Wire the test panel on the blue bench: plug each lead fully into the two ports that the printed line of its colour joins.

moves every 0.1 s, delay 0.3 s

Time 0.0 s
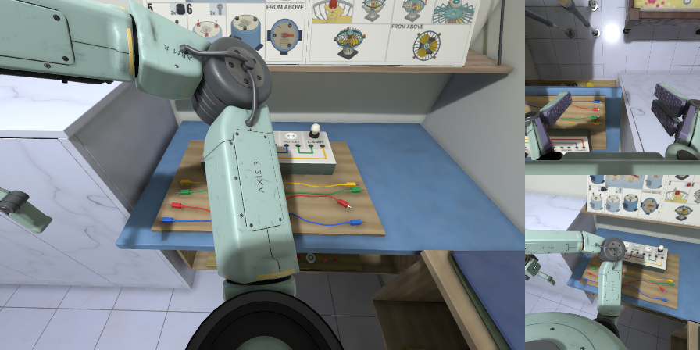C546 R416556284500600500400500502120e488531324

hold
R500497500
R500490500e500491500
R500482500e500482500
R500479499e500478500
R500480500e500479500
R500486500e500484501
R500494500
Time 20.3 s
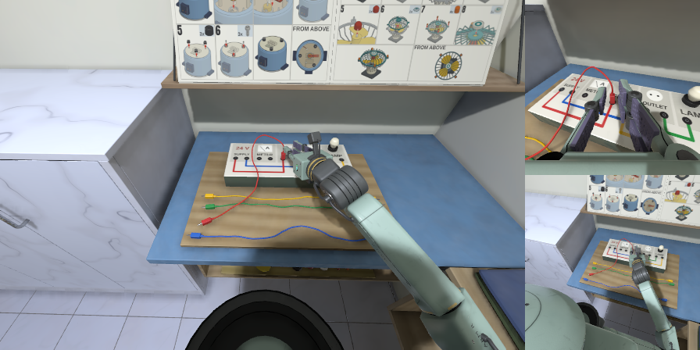C546 R523596373471536589595504529020e585608245

R499481502486512505500
R498491501487513505500
R494497497487513504500
R487499492487512504500
R478500486486512505500
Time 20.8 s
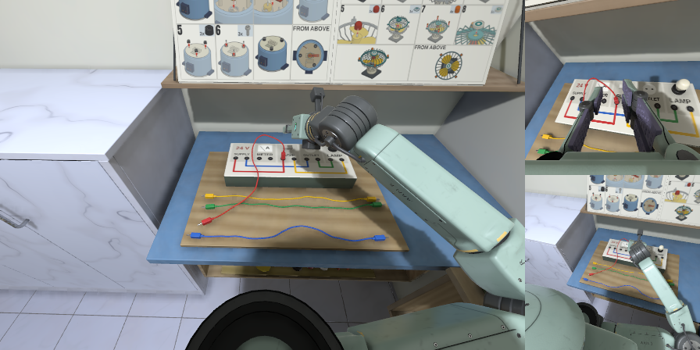C546 R522581374481559579598518510032e590578260

R470501480486513505500
R465501476486513505500
R463501474486513505500
R464501475486513505500
R464501475486512505500
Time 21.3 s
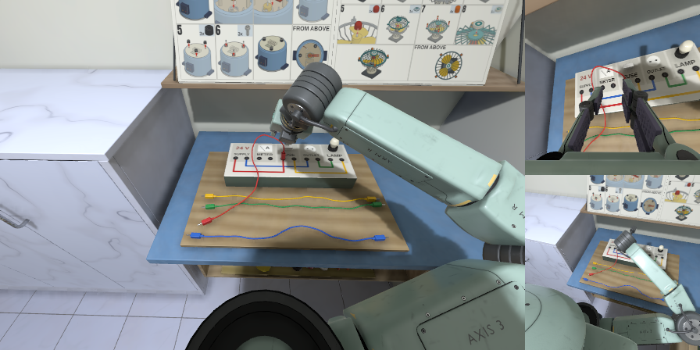C546 R511581366492576564595525482032e585561272

R464501475486512505500
R464501475486513505500e476487534
R463502475485513505500e475493536
R464503476485513505500e474491531
R464506476486513505500e475489525
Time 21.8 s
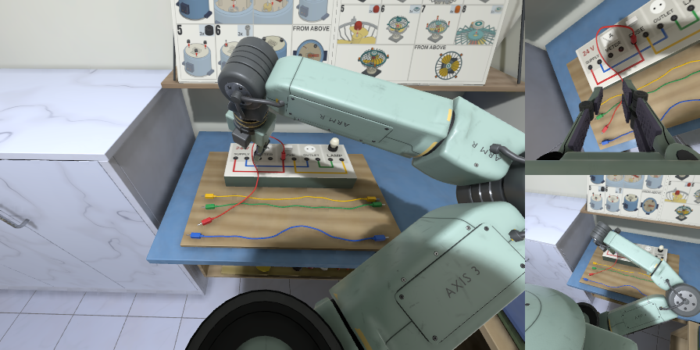C546 R492581352498590544585525453032e575545286

R464512476486512505500e477504531
R466521478486512505500e479515533
R470532481486513505500e483515526
R475538483487512505500e488515519
R483540488488511505500e495520514
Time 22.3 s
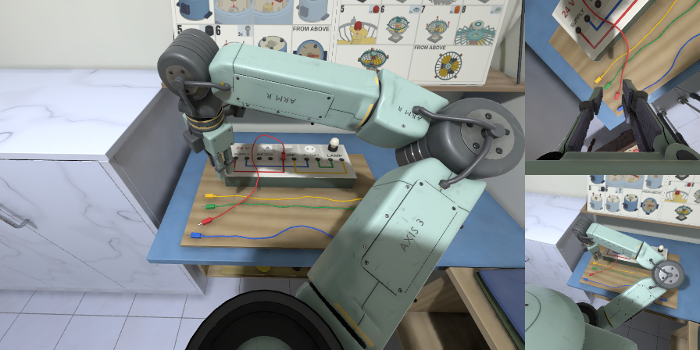C546 R472585339497598520569516429032e561541304

R490540493489510505500
R496537498491508504500
R499528500495505502500e505508500
R500519500498502501500e504501498
R501510500
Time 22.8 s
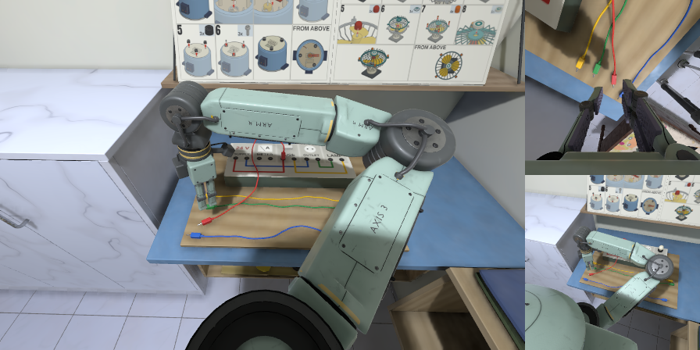C546 R462606333491600498551503414032e555551314

R501505500
hold
R500500500
hold
hold
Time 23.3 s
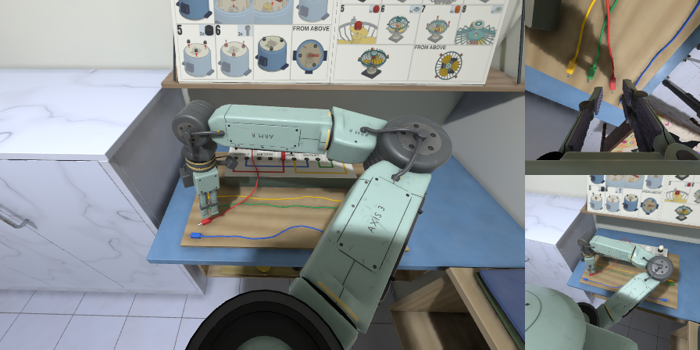C546 R462613333490599495548501412032e556554314

R499504500500500500492
R499508500
R500515500499500500500
R500520500499499500500
R500522500
R500520500
R500516500
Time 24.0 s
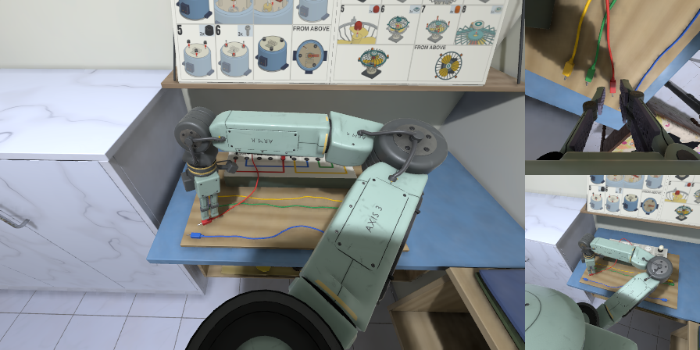C546 R462618333490599494548500413024e556555315

R499512500499500501500
R500509500
R500505500500500500500
hold
hold
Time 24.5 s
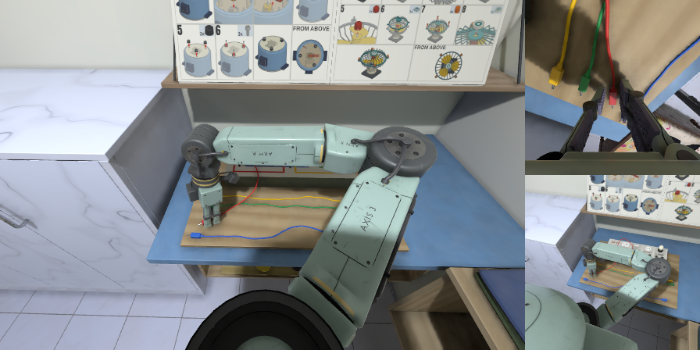C546 R462627333489599493549500413024e556560316

R500501500500500500476
hold
hold
hold
R500501500
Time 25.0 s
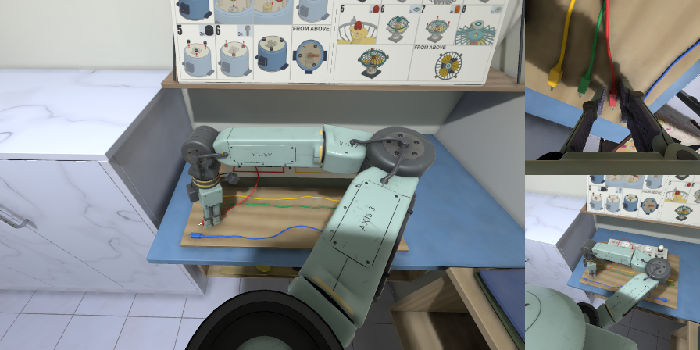C546 R462628333489599494549500413024e556560316

hold
hold
hold
R500500500
R500496500
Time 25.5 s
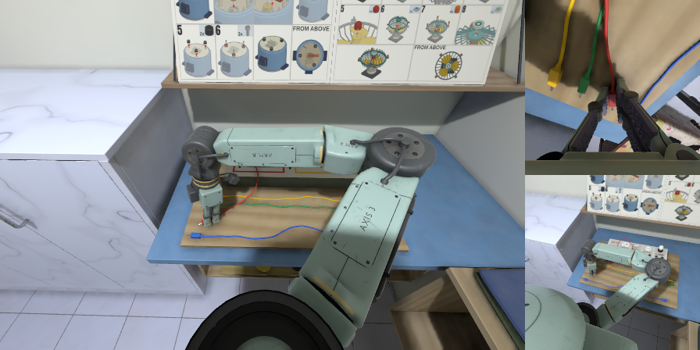C546 R462628333489599494549500413012e556560316

R500490500501499500500
R500481500504497499500
R499473500507495498500e498484497
R499466499510493497500e497478495
R499461500513491496500e496474494
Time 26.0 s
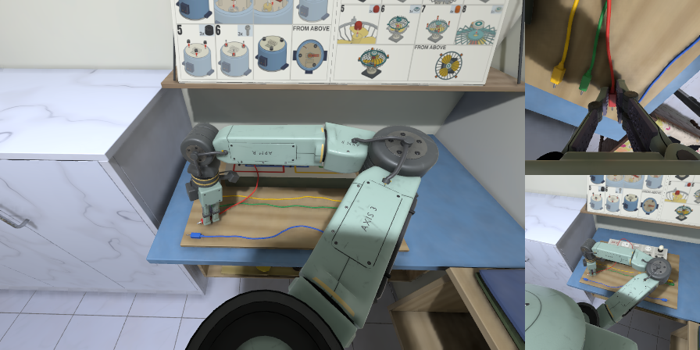C546 R462625333489599495550501413012e556559316

R500458502514490496500
R501458506514489496500e498484495
R504459515514489496500e500496498
R507459524515489496500e502494495
R510463533515490496500e505492492
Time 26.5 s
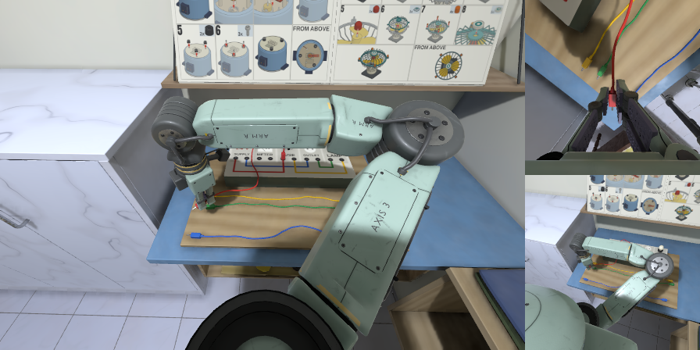C546 R462605333495599516563516424012e555547313

R511468538516490496500
R512479540516489496500
R512487541516489496500
R512494539515490497500
R512498539515490497500
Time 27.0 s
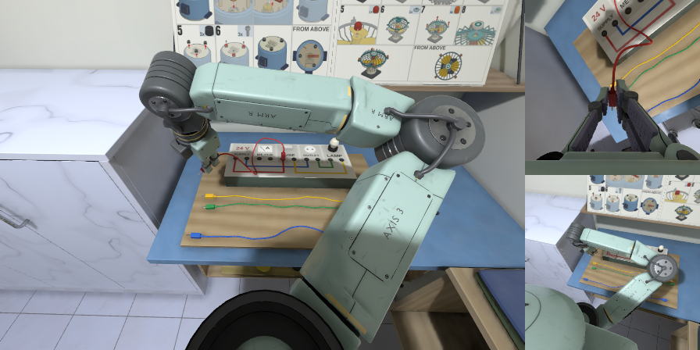C546 R466585349496591542579529445012e556543309

R512501538516490496500
R512501538516491495500
R511501535515493494500
R510501533515496492500
R508501528515499491500
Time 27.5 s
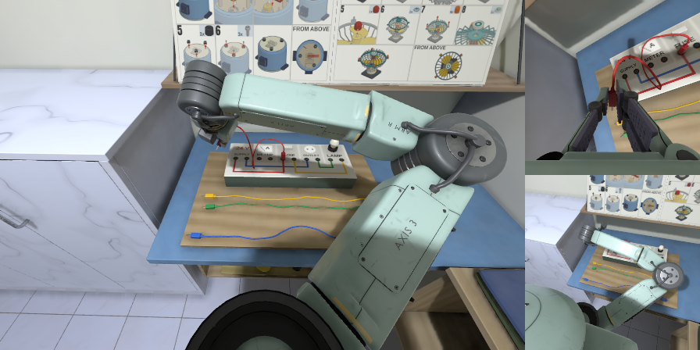C546 R473583370492576564589534471012e563548305

R505501521515502490500
R502501512515503489500
R500502505515504488500e487501514
R499504500515504488500e486510518
R498507498514504489500e484505517
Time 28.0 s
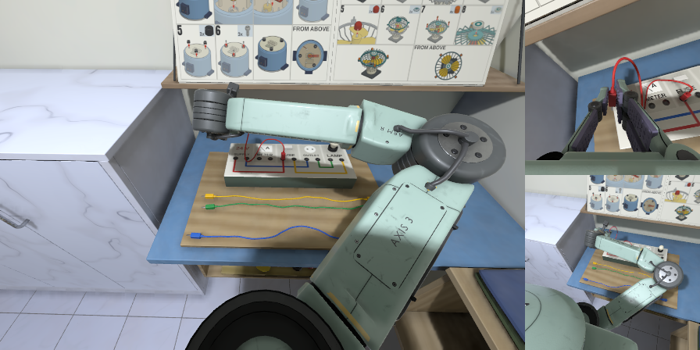C546 R477583385501557582595525482012e563548305

R497513498514504489500
R497522498514504489500
R498531498513503490500e472501521
R499537498511503491500e471507522
R499536498508502494500e473511520
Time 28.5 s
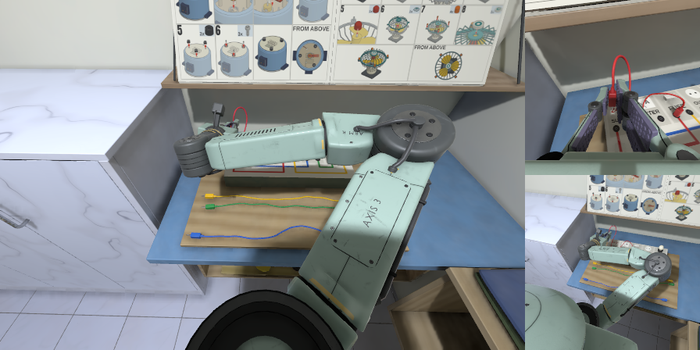C546 R476587385517530594598509480012e555549314

R499533499504501497500e473502515
R499522500502501498500e479493509
R500512500e487496505
R500507500e495497502
hold
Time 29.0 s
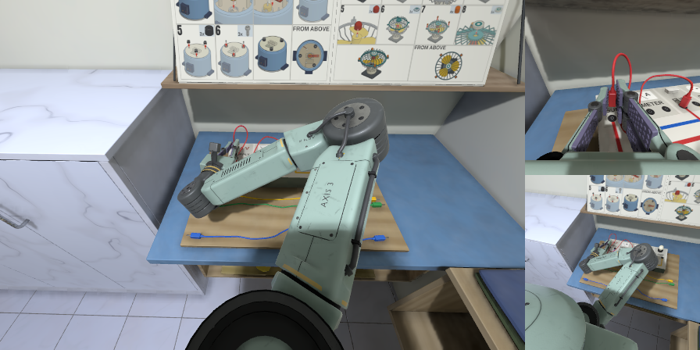C546 R476605384523512597597500477012e540551324

hold
hold
hold
R500502500499500500500
R500504501497500500500
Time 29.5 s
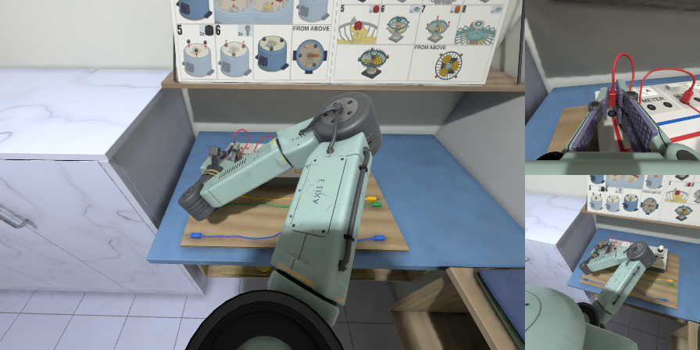C546 R476607384524512596597500476012e536550326

R500505502496500500500
R500505501
R500506500
R500506500
R500506500
R500507499
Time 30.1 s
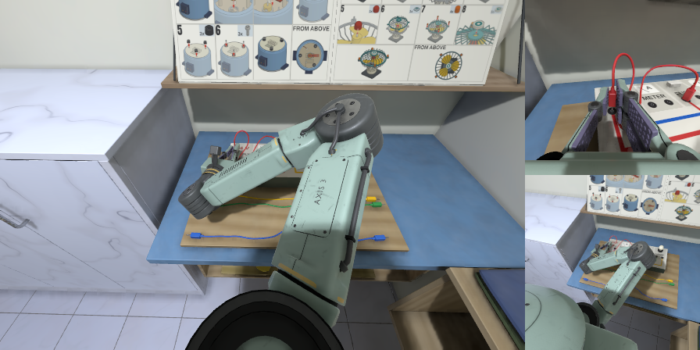C546 R476609385524516596597499476012e537550325

R500507500
R500507500e496500502
R500508500e494499502
R500508500e497500501
R500510500e498501501
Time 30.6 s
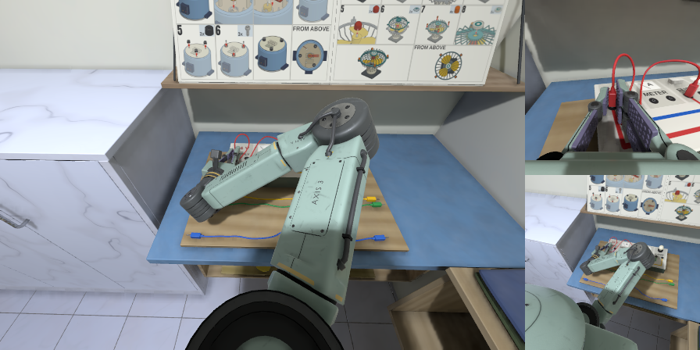C546 R476612385523515596597499476012e536553327

R500513500e497501502
R500515500497500500500e496502503
R500517501e497503502
R500520501e498505502
R500503502500500500500
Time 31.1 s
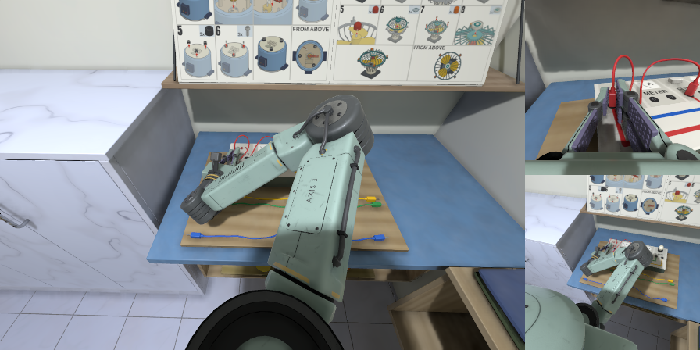C546 R475613385524512596597499476012e533552328

hold
hold
hold
hold
hold
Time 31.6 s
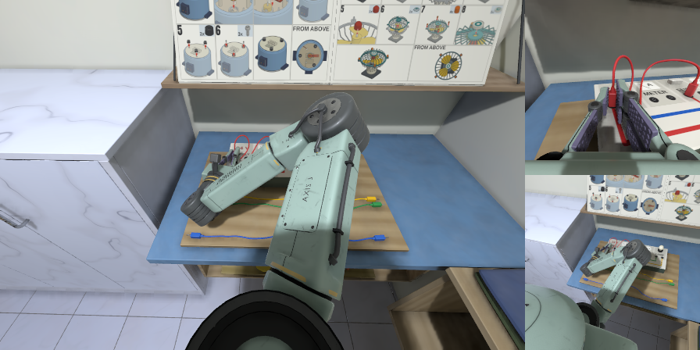C546 R475613384524510597597498476012e532551328

R500500501
R500499501
Re499494499
hold
R500499501500500500500
hold
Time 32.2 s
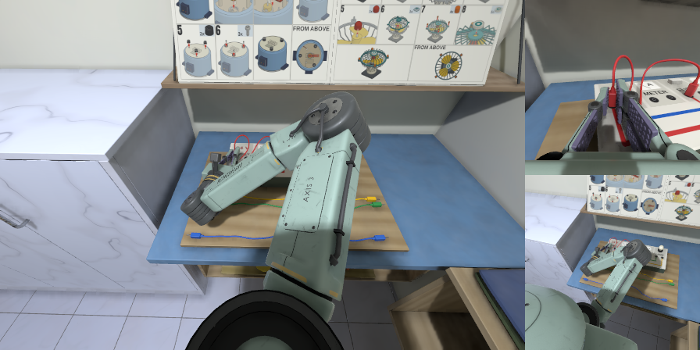C546 R475613384524512596597498476012e532550328

R500499501500500500510
R500499500501500500508
hold
R500501500
hold
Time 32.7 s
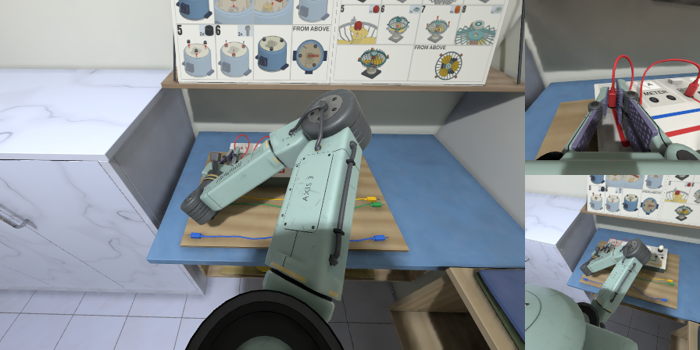C546 R475613385524512596597498476013e532549327

R499500496
R498499492499500501500
R496494485497500502500
R496488480495500504500
R496479479492500508500
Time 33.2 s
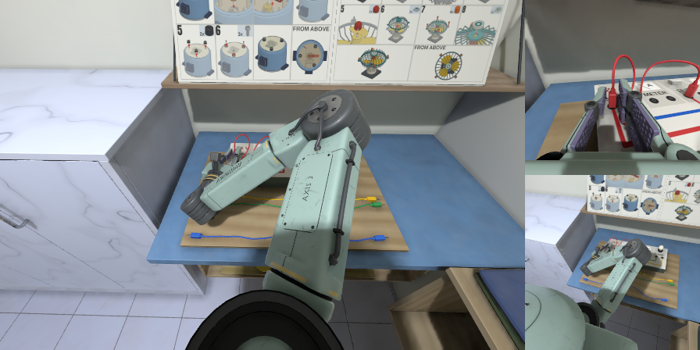C546 R475612384524511596597498476020e531549327

R497472483489500510500
R499464490487500512500e534486475
R500460496486500512500e540499476
R502459500486500513500e539514480
R503461503486500513512e532517484
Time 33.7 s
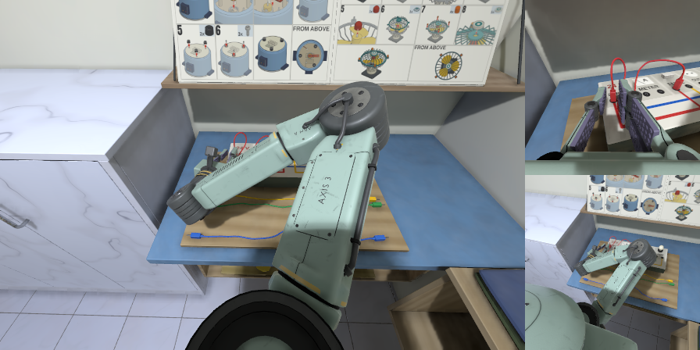C546 R473606375522523595597505476020e538543322

R503467504486500513500e523513487
R502475503486500513500
R501486501486500513500
R501494500485500514500
R499499498486500513500
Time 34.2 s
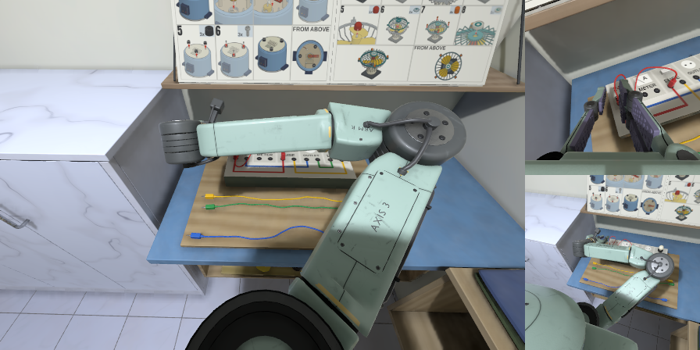C546 R474583374512555583593522472024e556548312

R497500495486500513500
R496501492487502512500
R495501490487504511500
R494501489487506509500
R494501489488509508500
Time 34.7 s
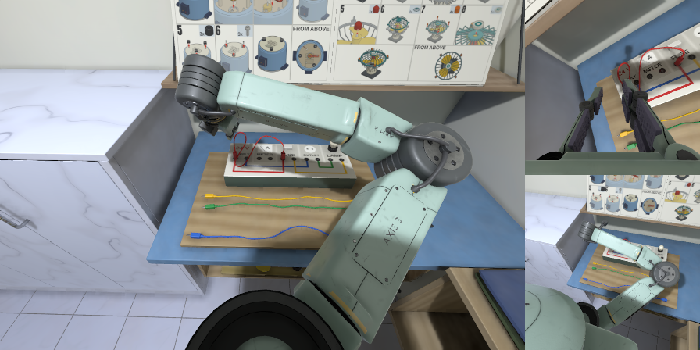C546 R474579373495576565586536464032e561555310

R494502489489513506500
R493501490490515505500
R493501489489516504500
R493501489489516504500
R492501489489516504500
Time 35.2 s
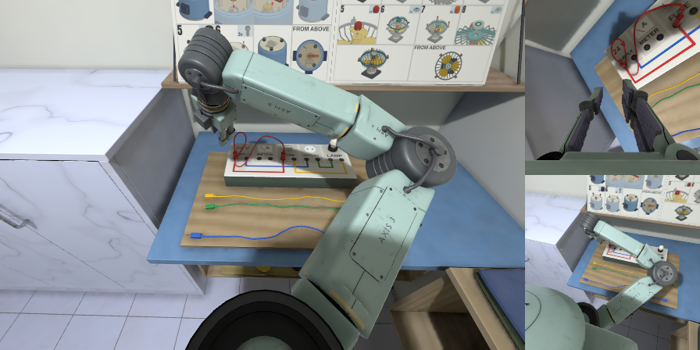C546 R471580368489587549574540446032e559557313

R492501490490516504500
R492502491490515504500e493485500
R493505491489515505500e494484498
R493512490489516505500
R491521491490516504500
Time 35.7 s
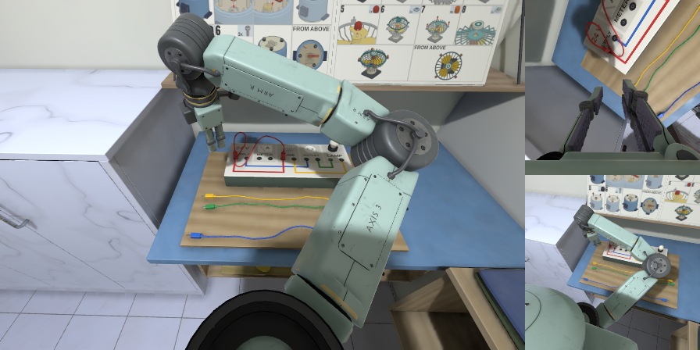C546 R467580362494595531548530418032e552552317

R491531492489516504500
R493537492489515505500
R495540494491514505500
R497540496492513504500
R498536497493510503500e503523504
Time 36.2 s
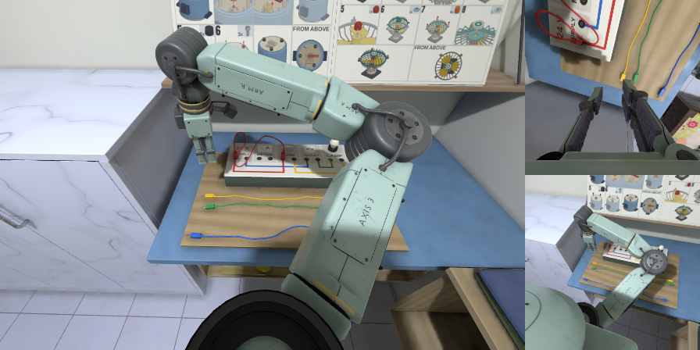C546 R463588357493599516522517404032e549551319

R499530499495507502500
R500521499
R501514500499501500500
R500506500
R500502500
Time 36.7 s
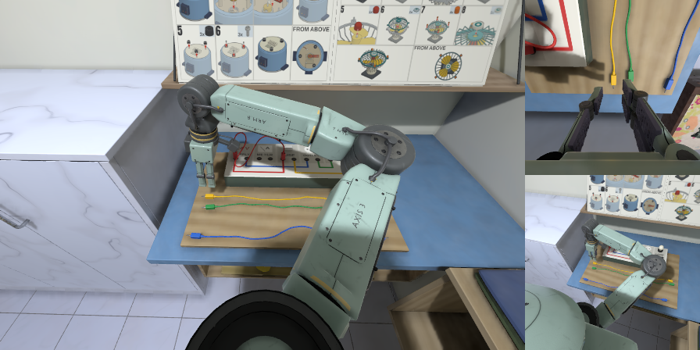C546 R460610354488599501497501400032e551563321

hold
hold
R500504500500499500492
R500509500
R501515500500498500500
R501520500500497501500
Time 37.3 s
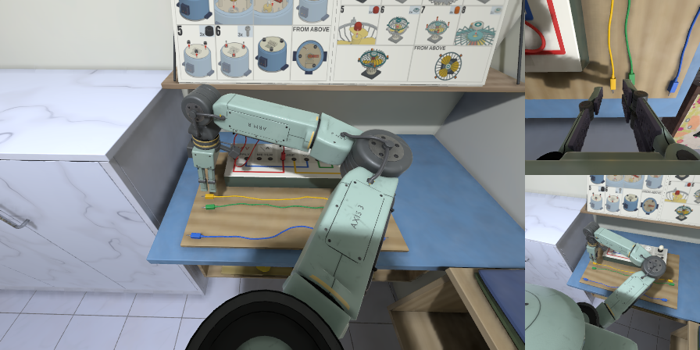C546 R461614354488599501496500400032e551564321

R500522500500497501500
R500520500500497500500
R500516500
R500513500
R501509500
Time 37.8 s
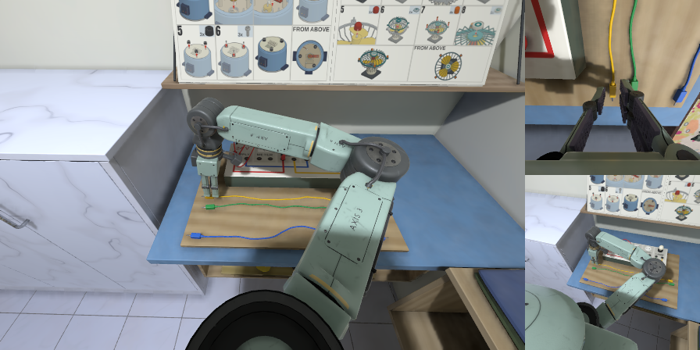C546 R461622354487599500500500400024e552569321

R500505500
hold
R499501500500500500476
hold
hold
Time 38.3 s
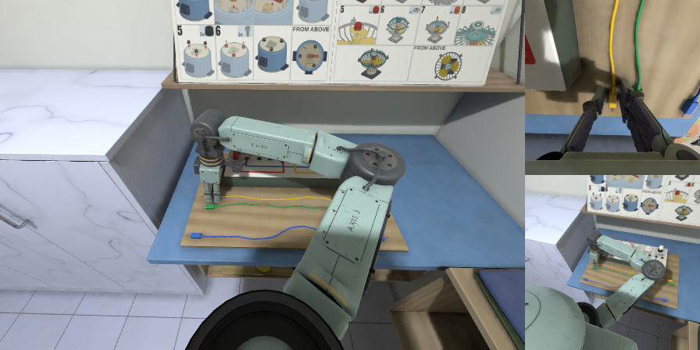C546 R461628354488599500501500400024e552572321

R500501501
hold
hold
R500500500
R500496500
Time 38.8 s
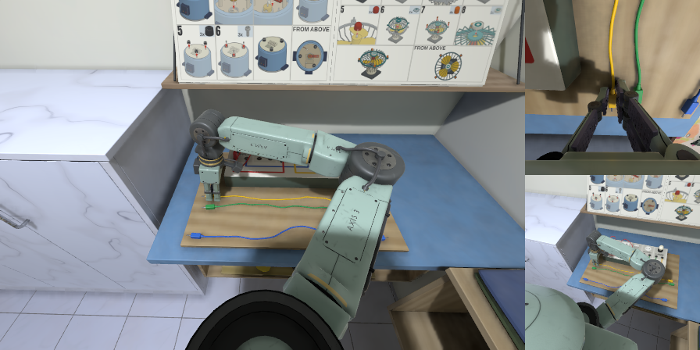C546 R461628354488599500501500400012e552572321

R500491500
R500483500501500500500
R500476500502499500500e498491500
R500469500503497498500
R500463500505495497500
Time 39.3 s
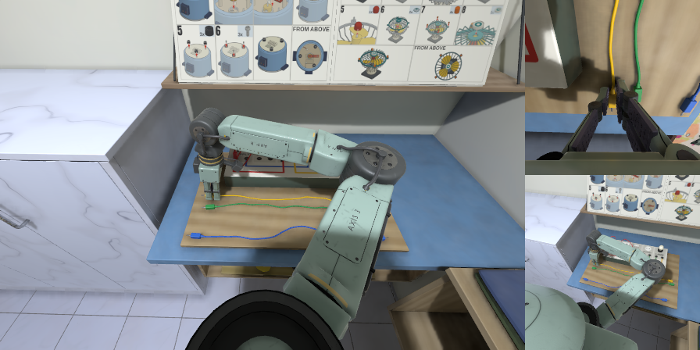C546 R461627354488599500501500400012e552571321

R500460500509492496500
R499459499512490495500
R499459499513489494500
R499460500513489494500
R500463500513488494500
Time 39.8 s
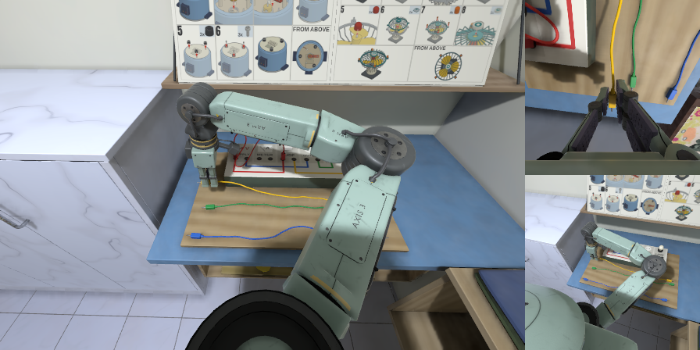C546 R461609354491599508509509401012e551561320

R500469500514488494500e498482494
R499480500513489494500
R499488500514488494500
R503494501514488494500
R509498503513489494500
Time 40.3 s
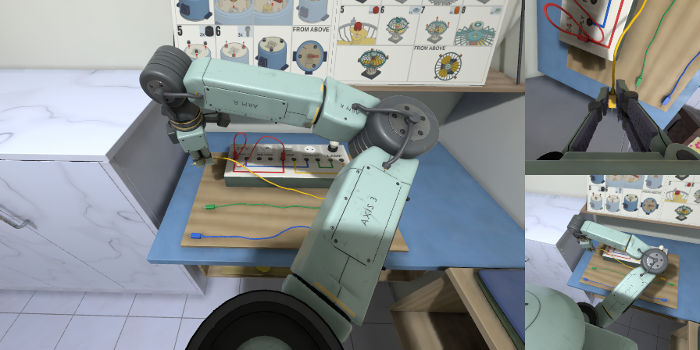C546 R461589354498595531532531410012e549547317

R517500507513489495500
R524500510513488495500
R531499512513489494500
R535500514514489494500
R537500516514489494500
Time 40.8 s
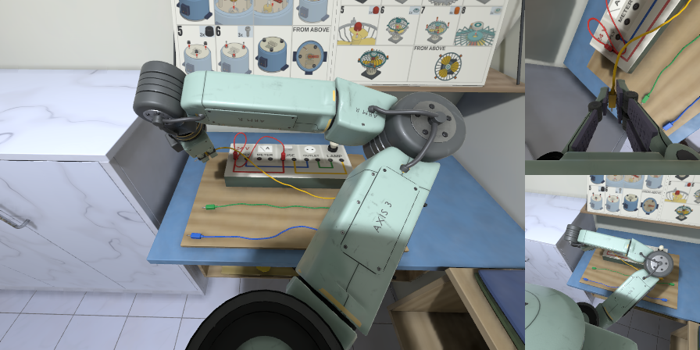C546 R463586355499585552552545427012e555544312

R538500516513489493500
R538500516513489493500
R538500516513489492500
R538500516513490491500
R538500516513490491500
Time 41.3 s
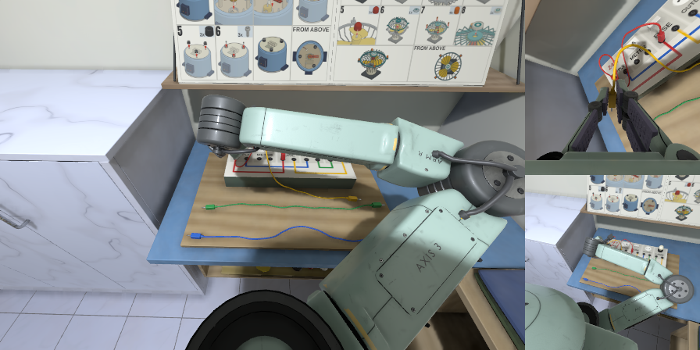C546 R483586363494568573572553456012e573553295

R539500517513490490500
R538500517513490490500e514522458
R538501517512490490500e511518459
R539500517512490490500e508518462
R538500516512490491500e505515466
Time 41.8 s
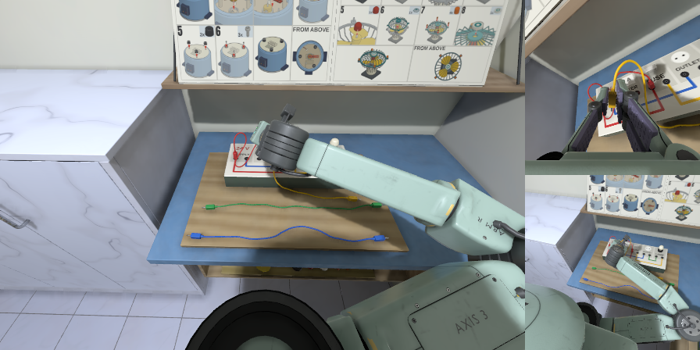C546 R504585372488551585587547485012e587568272

R535501515513491491500e503510471
R528501511513491490500e502509476
R519504507513490490500e501509482
R510510504513490490500
R503517501512490490500
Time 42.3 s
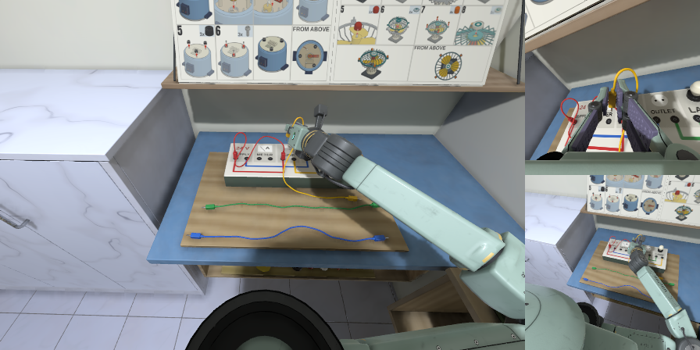C546 R522585381480535591594533508012e590575252

R500527499511491491500
R500534499509493493500e496540493
R499535500507495495500e495539495
R499531500504496497500e495529496
R500522499
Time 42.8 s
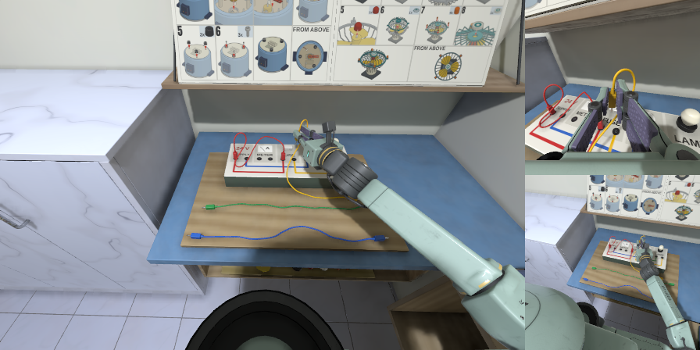C546 R529593383466517593594508533012e590585245

R500514500
R500507500
hold
hold
hold
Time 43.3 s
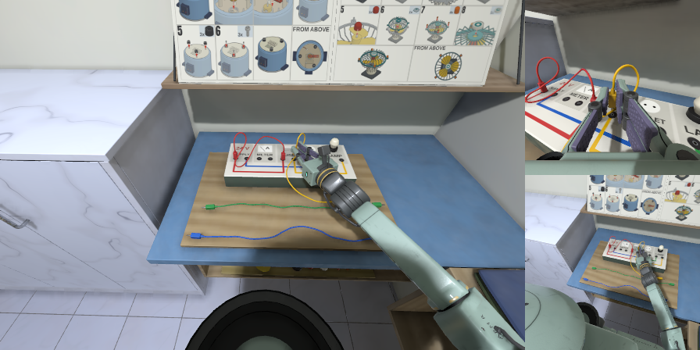C546 R529607383462512592592500539012e588599243

hold
R500501501500500499500
R500502501500500497500
R500504501500500497500
R500505500
R500506500
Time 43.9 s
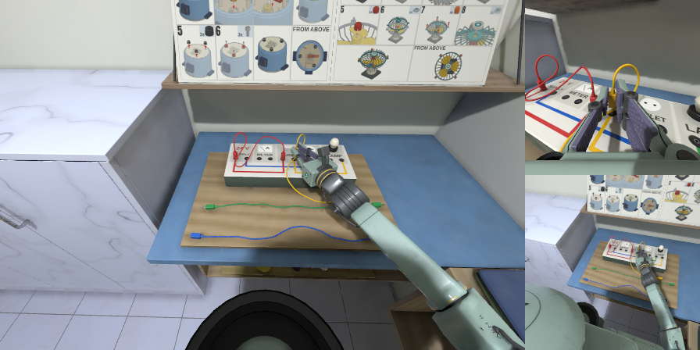C546 R529608383462512592592500539012e588599244

R500504500
hold
hold
R500499500
R500497500
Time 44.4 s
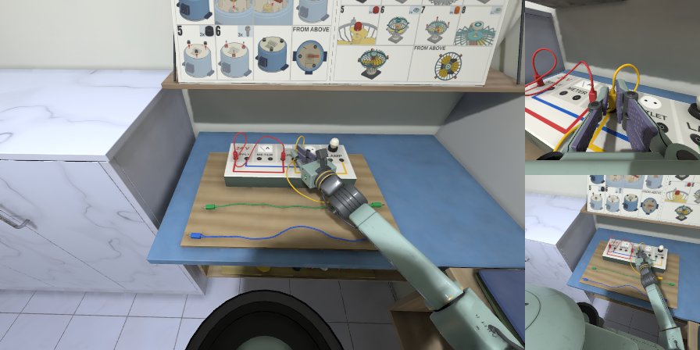C546 R529610383462513592592498539012e588601244

R500496500
R501496500
R502498499
R504500497
R507500493
R510500491
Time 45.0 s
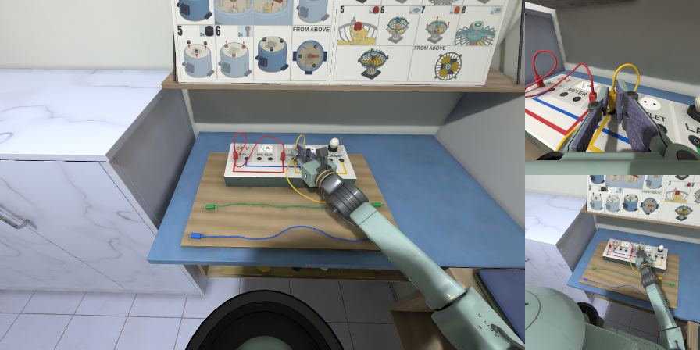C546 R529609383462513592592498539012e588599244

R510501492
R508500494
hold
R499500501
R494500505
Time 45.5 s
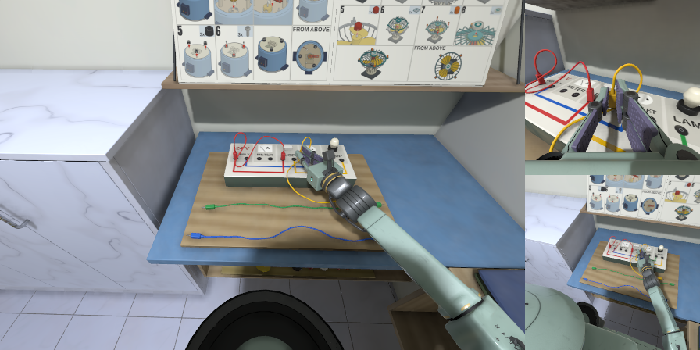C546 R533609380462513592592498539012e588595239

R491500508
R490500508
R491500507
R494500505
R497500503
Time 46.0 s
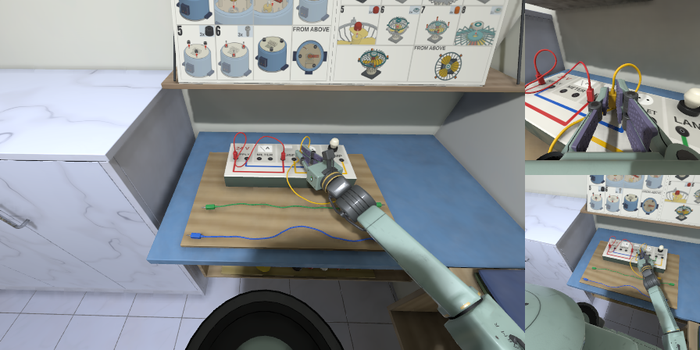C546 R532609381462513592592498539012e588596241

R499500501
hold
hold
R500496497
R499491494
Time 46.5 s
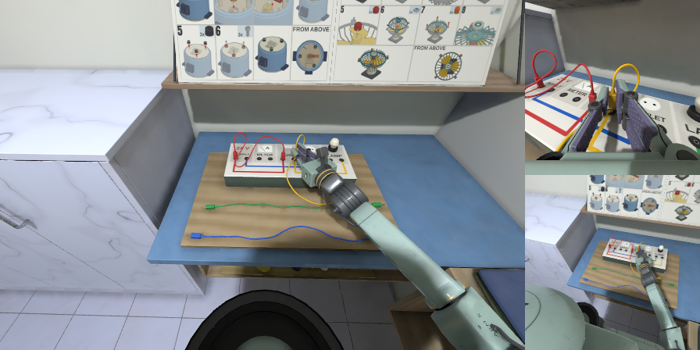C546 R529609383462513592592498539012e588600244

R499484490
R498479486
R498477485
R498476485
R497477486
